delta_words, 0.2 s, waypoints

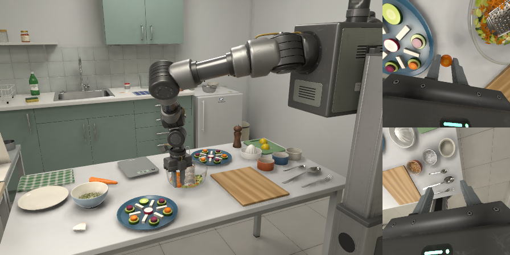R 590 293 1501, 0 100 0, 93 0 36, 60. L -58 582 1114, 1 100 0, 85 -1 53, 25. Base. Camera 665, 0 29 96, 100 1 0

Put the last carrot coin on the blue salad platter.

R right 0 L left 54 down 4 near 10 tipaway 0 close 4 B500500500
